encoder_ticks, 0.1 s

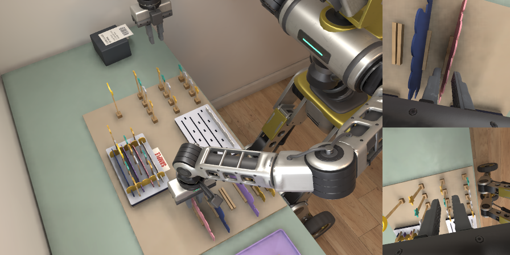R joints 135 69 -124 104 -73 95 -58, 398 -361 216, 0 0 -100, -100 1 0, 20. L joints 98 19 -114 73 -76 72 -41, 529 106 49, 0 0 -100, 100 -1 0, 20. Torso joints 378. Base. Camera 684 481 920, -24 -55 -80, -88 47 -6
3590,2833,638,3232,1218,3133,1384,20,3160,2268,749,2877,1181,2863,1584,20,378,0,0,2048

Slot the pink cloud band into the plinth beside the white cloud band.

3590,2833,638,3232,1218,3133,1384,20,3160,2268,748,2877,1181,2863,1590,0,378,0,0,2048
